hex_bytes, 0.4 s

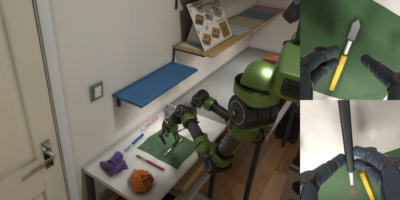R 248 1028 1486, 0 100 0, 60 0 -80, 9, tips 0 -14 145, 12 12 146, -12 12 146. L 120 1039 1321, 0 100 0, -93 0 37, 34, tips 0 26 145, 12 -25 147, -12 -25 147. Camera 1093, 1 50 87, 100 -1 0

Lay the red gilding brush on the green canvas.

6F082B80A7FC804785FFF8008008008008008008008008009968C77EC7F68134F8BB4800800800800800800800800800
